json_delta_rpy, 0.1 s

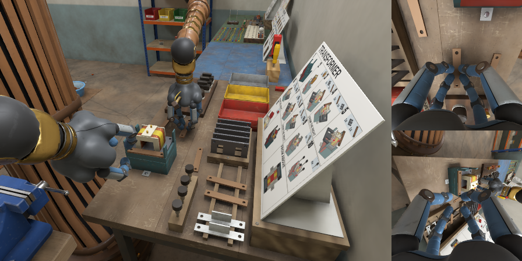R 477 -237 185, -6 71 -71, 66 56 50, 35, tips 0 -28 179, 27 0 179, 0 27 179, -27 0 179. L 507 126 40, 0 0 -100, -64 -77 0, 18, tips 0 19 178, 20 -2 178, 2 -19 178, -20 3 177. Base. Camera 788 -573 542, -27 77 -58, 95 32 0

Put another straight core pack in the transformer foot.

{"left": {"position": {"x": -1.0, "y": -2.7, "z": 3.1}, "rotation": {"roll": -0.7, "pitch": -0.6, "yaw": -2.0}, "grip": 0.02}}
